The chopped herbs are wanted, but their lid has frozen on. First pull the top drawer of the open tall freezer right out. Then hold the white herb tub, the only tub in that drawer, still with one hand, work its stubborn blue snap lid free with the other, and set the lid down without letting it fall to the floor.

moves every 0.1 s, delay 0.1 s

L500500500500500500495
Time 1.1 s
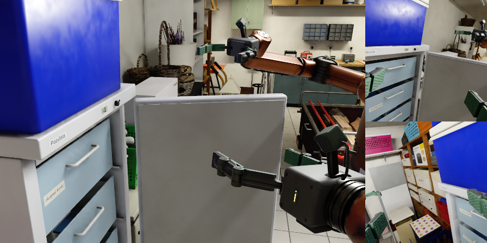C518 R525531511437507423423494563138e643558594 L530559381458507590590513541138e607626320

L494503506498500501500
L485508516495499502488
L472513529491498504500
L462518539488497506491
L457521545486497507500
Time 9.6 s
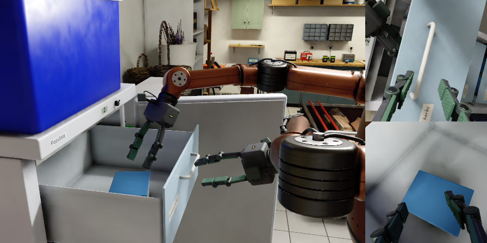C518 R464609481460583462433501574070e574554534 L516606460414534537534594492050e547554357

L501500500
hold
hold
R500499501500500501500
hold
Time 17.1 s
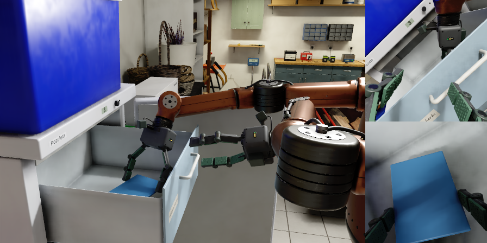C518 R468625478470581450415500552115e573569530 L512589457407523527534580549090e547551358

R498474492500509500500e502480509 L496494496520490500500e499471523
R497461486500516501500 L496494495520489500511e499477522
R497453481499521501500 L496495495521489500500e499483522
R498451479499523501500 L496496495521489500511e499488521
R500452479499523500500 L495497495520490500500e500492520
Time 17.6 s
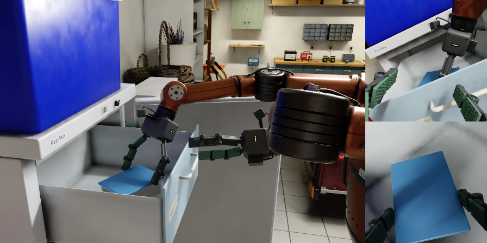C518 R467613473461582458426499568115e573559533 L510587455403516518524561576105e546540368

R501453478499523500500 L493497496520490500511e499496516
R503454477499523500500 L492497496520490500500e499500515
R505453476499523501500 L492497496520489500511e498503514
R508454476499523501500 L491496496520489500500e499500513
R511453475499523501500 L489495496520490500511e500497512
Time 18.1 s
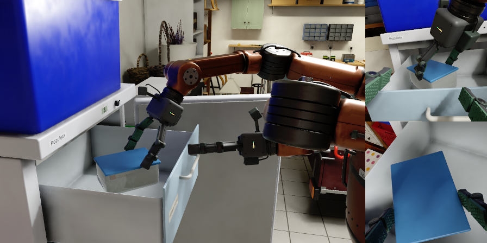C518 R467594463449582474454500589115e574539529 L506586454401512507511535593125e546538375

R514454475499523500500 L487494496520490499500e501494510
R516455474499523500500 L486493496520490499508e501492509
R516460476500521501500 L487493497518491499500e502490510
R515467479500518501500 L489493498515492499500e502489508
R510478488500511501500 L493496499509495499500e502491506
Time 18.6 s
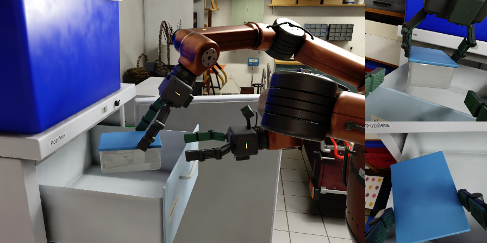C518 R474575452442582494489500599115e577517513 L500583452401512495496504600138e546535380

Le501495503
R502495500
hold
R501498500500500501500
hold
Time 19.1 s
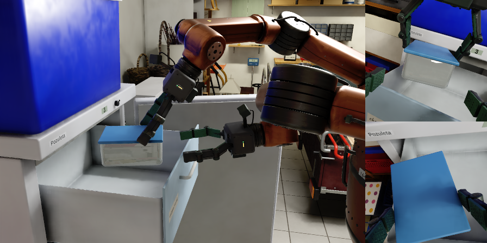C518 R475572451442582496493500600115e578515511 L499583452401513493493501600138e546533381

hold
L501499500
hold
L495500500e501497500
L485501499e502493500
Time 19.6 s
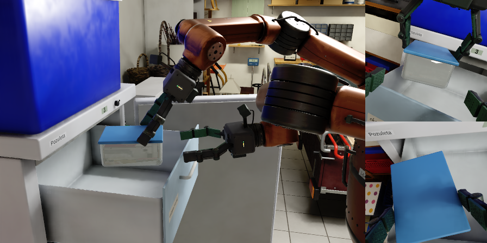C518 R475572451442581496493500600115e578515511 L498583452401513494494501600138e546533381

L472503498e504486502
L461505498e506480506
L456506497501500500497e505483506
L458505497e502493501
L464504498501500499496e500500498
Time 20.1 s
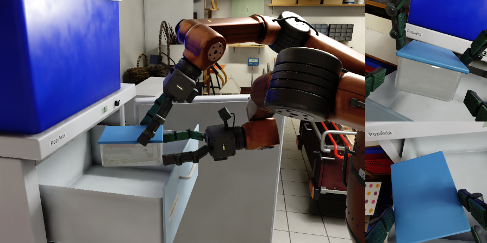C518 R475572451442581496493500600115e578515511 L483585451401512493493500600135e548527383

L471503498
L480502498
L489501499500501500500
hold
hold
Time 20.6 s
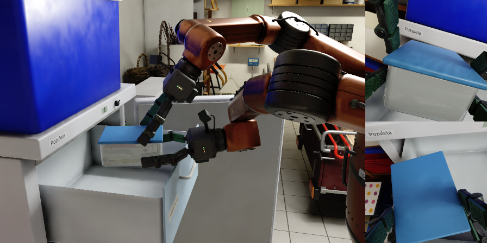C518 R475572450442582496493500600115e578515511 L474586450401513493493500600132e548529382

L502499500500500500463
hold
hold
hold
hold
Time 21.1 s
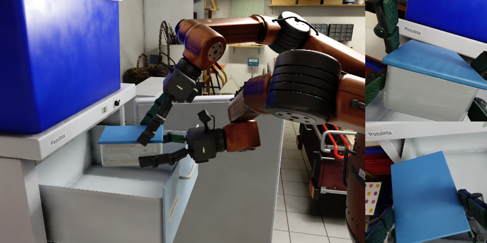C518 R475572450442581496493500600115e578515511 L474586450401513494493500600116e548529382

hold
hold
hold
hold
hold
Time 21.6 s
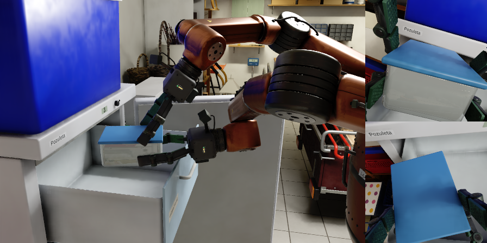C518 R475572450442581496493500600115e578515511 L474586450401513494494500600109e548529382

R502496500
R502492500
R502488500
R501485500
R502483500
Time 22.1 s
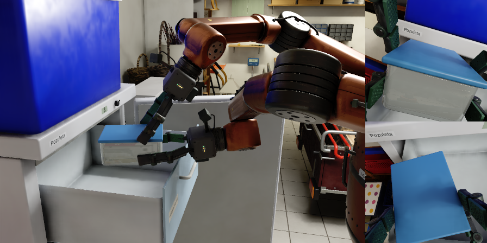C518 R474570450441581496493500600115e578515511 L474587450401515494494500600109e548529382

R502490500
R501489500
R501489500
R501490500
hold
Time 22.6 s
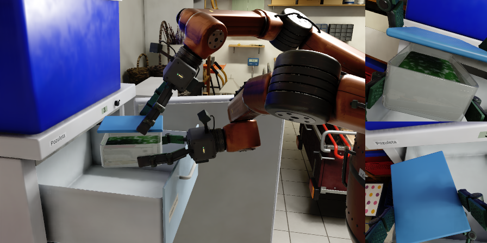C518 R475565451442581496493500600115e579513510 L474586450401514494493500600109e548529382

hold
hold
R503499514
R505498530500501500500
R506498549
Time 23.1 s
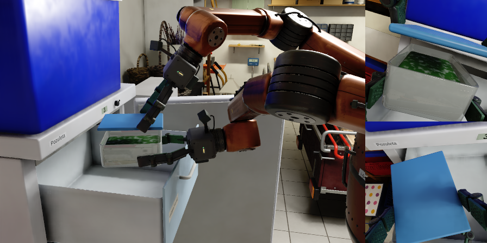C518 R475564454441581497494500600115e580512513 L474586450401514494494500600109e548529382

R506500560500501500500
R504506565500501500500
R502513564
R498522560500501500500
R494530555500502500500
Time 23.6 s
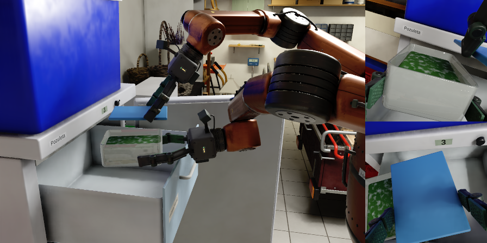C518 R476566478441581497495500600115e584512530 L474586451401514494494500600109e548529382

R490538550
R487545544
R484550538500501500500e493527513
R482553532500502500500
R481555527
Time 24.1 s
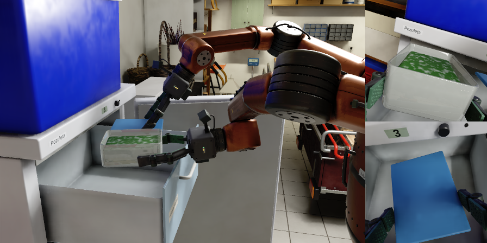C518 R471585498442581498497500600115e585522542 L474586450401514494494500600109e548529382

R480557522
R479558520500501501500
R479559518500501501500
R479558516
R479557513501501501500
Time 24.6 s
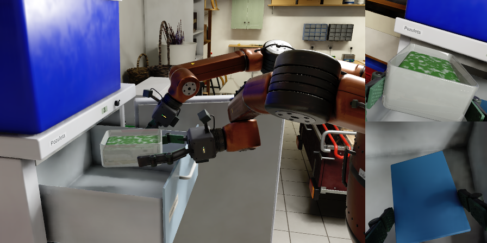C518 R461610507442581499498500600115e579538542 L474586450401514494494500600109e548529382

R480553511
R482550510500502501500
R487542507
R493536504
R498527501 L501498500
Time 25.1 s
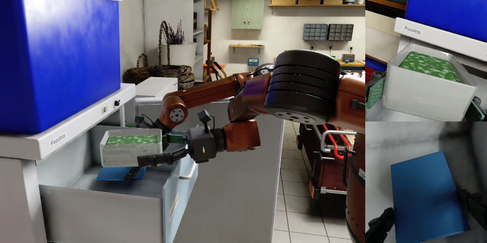C518 R453633512442581500500500600115e574559534 L474586450401514494494500600109e548529382

R500522500501500500513
R500513500
R501506499
R501500499
hold
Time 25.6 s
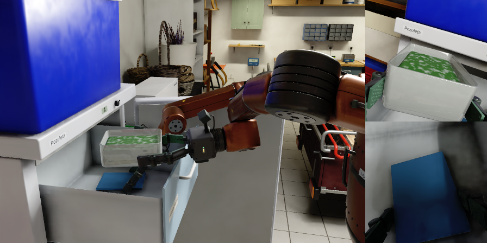C518 R453639512442581500500500600117e573563532 L474586450401514494494500600109e548529382

hold
hold
hold
hold
hold
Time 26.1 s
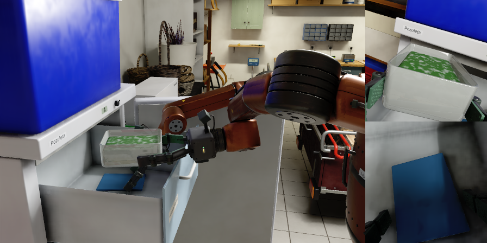C518 R453639512442581501500500600128e573563532 L474586450401514494494500600109e548529382

R501488500
R502476499
R505460497
R510450493499499500503
R515442490500499500503
